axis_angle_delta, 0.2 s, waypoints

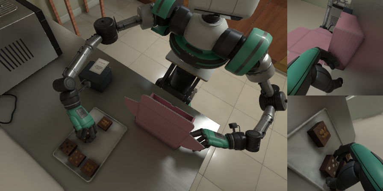R 693 -166 928, 49 4 -87, -8 100 0, 52, tips 15 14 124, 24 81 126, 6 81 126, -10 40 66, -21 39 59. L 460 223 935, 63 -33 -70, -4 89 -46, 30, tips 15 -24 124, 24 -69 125, 6 -69 125, -10 -40 66, -22 -39 60. Base. Camera 731 106 1586, -45 -24 -86, -58 81 8

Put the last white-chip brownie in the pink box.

right position: 0.0 0.0 -0.4; rotation: -0.11 -0.90 -0.42 0.2; gripper: 4.3; thumb: 0.0 0.3 0.0; index: 0.0 -0.5 0.0; middle: 0.0 -0.5 0.0; ring: 0.0 0.0 0.0; little: 0.0 0.0 0.0
left position: 0.0 0.0 0.0; gripper: 3.0; thumb: 0.0 0.0 0.0; index: 0.0 0.0 0.0; middle: 0.0 0.0 0.0; ring: 0.0 0.0 0.0; little: 0.0 0.0 0.0
base: 0.0 0.0 0.0
